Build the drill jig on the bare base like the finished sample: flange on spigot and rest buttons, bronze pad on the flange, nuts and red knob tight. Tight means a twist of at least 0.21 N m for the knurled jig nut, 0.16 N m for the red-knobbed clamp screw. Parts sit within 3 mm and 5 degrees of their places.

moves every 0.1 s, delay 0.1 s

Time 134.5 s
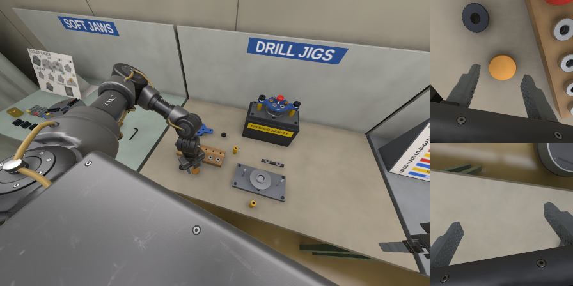C554 R634626250500600500400500493110e654540197 L474670331499600500580500560056e429569357 E527554

L500516501
L500512500
L500506499
hold
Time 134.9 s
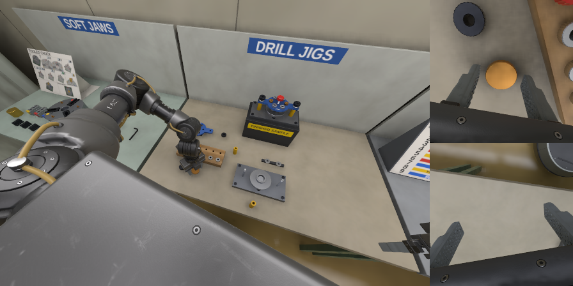C554 R634626250500600500400500493110e655540197 L474676331500600500580500560056e429573356 E527554

hold
L500500500499499500460
L500500500499499500460
L500500500500500500460
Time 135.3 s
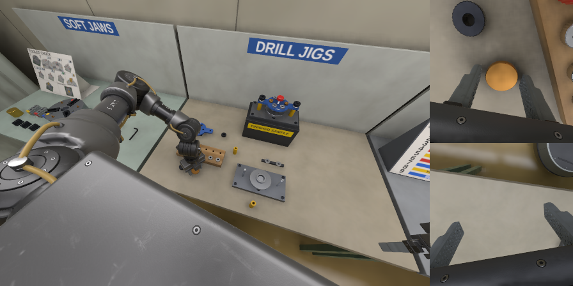C554 R634626250500600500400500493110e655540197 L474677331500600500580500560045e429573356 E527554

L500500500500500500460
hold
L500500500500500500500
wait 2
L500494500
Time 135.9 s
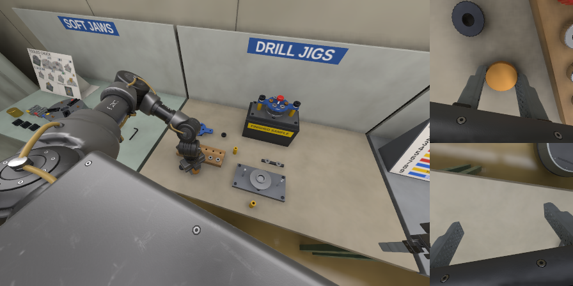C554 R634626250500600500400500493110e655540197 L475677331500600500580500560040e429573356 E527554

L501486500e502488503
L508473499e509479506
L517465496e520476507
L533465494e536477508
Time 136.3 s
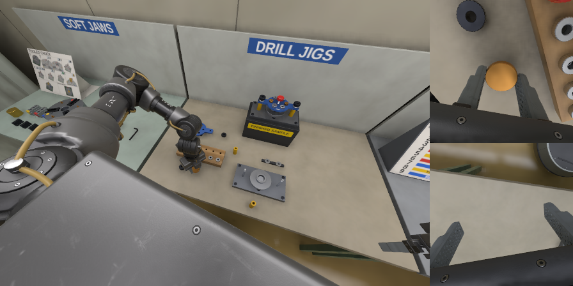C554 R634626250500600500400500493110e655540197 L476670331500600500580500560040e430569357 E527554

L546471491e552482506
L554477490e560483504
L556479490
L556480490
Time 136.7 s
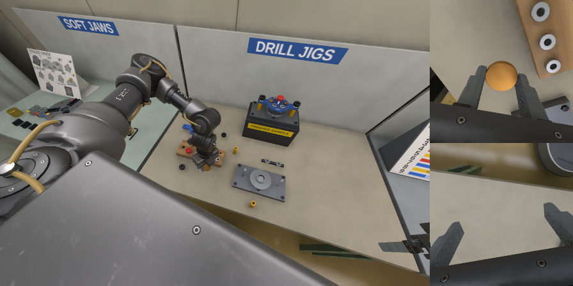C554 R634626250500600500400500493110e654540197 L493659328500600500580500560040e447562359 E527554

L556481489
L555481489
L556481489500501499500
L557480489
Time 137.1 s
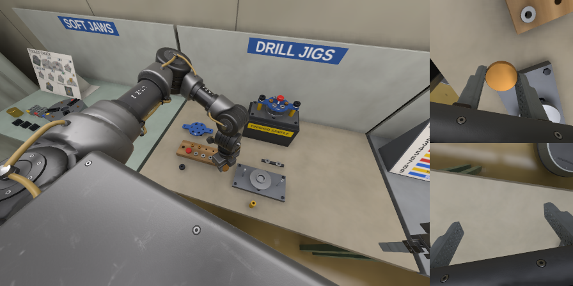C554 R634626250500600500400500493110e655540197 L514652324500600500580500560040e468557356 E527554

L556481489e549485483
L555481490
L556483490
L555490490
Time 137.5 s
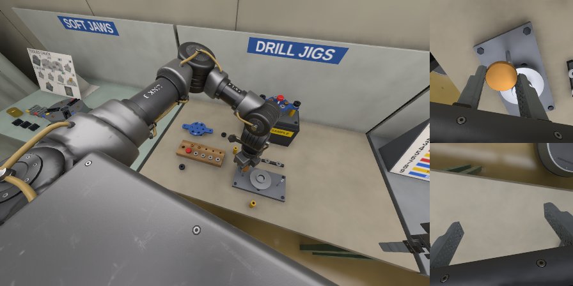C554 R634626250500600500400500493110e654540197 L536645320500600500580500559040e486552350 E527554

L551500490e542496474
L539514492e535504477
L527525495
L513535498
